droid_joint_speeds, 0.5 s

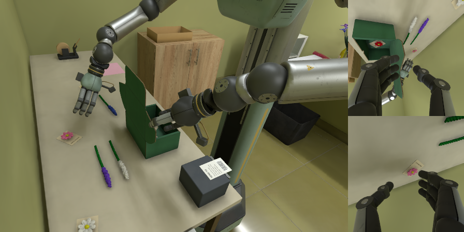R joints 37 35 -56 77 -35 -32 8, 660 -187 92, 51 21 -84, 7 96 28, 56, tips 0 -37 145, 23 35 146, 0 36 147, -23 36 146. L joints 32 66 -57 115 -34 -5 -54, 494 166 227, 36 -64 -68, 93 26 25, 30, tips 0 25 145, 23 -23 146, 0 -23 146, -23 -23 146. Torso joints 921. Base. Camera 733 581 602, -46 -67 -59, -86 50 10

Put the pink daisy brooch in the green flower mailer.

[0.14, -0.35, -0.08, -0.39, 0.17, -0.21, -0.03, 0.55, 0.000, 0.000, 0.000, 0.000, 0.000, 0.000, 0.000, 0.000, 0.000, 0.000, 0.000, 0.000, 0.00, 0.00, 0.00, 0.01, 0.00, 0.00, 0.00, 0.76, 0.000, 0.000, 0.000, 0.000, 0.000, 0.000, 0.000, 0.000, 0.000, 0.000, 0.000, 0.000, 0.000, 0.000, 0.000, 0.000]
